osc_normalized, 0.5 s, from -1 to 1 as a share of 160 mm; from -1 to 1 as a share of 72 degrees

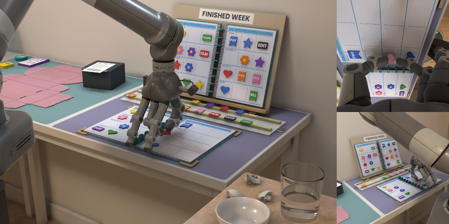R 341 -379 27, -2 2 -100, -91 41 2, 19, tips 0 -24 158, 30 110 168, 0 18 160, -30 110 168. Base. Camera -916 -667 589, 91 20 -36, 20 -98 -2

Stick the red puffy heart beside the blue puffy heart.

[-0.011, -0.007, -0.061, 0.000, 0.000, 0.000, 0.95, 0.000, 0.000, 0.000, 0.000, 0.000, 0.000, 0.000, 0.000, 0.000, 0.000, 0.000, 0.000, 0.000, 0.000, 0.000]
